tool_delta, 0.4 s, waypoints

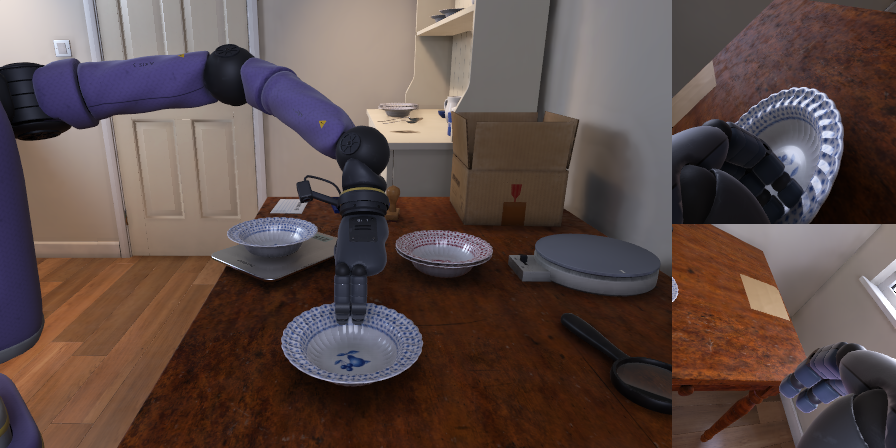R -404 40 439, 0 100 0, 69 0 -72, 83, tips 17 -11 104, 26 92 107, 7 92 107. L 16 289 550, 0 100 6, 1 -6 100, 15, tips 17 -25 105, 26 -56 106, 7 -56 106. Camera 331, 0 31 95, 100 0 0

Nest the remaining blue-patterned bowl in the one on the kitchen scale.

R500500501500500500500 L500503494513500500486t504468485i500523489m500512496
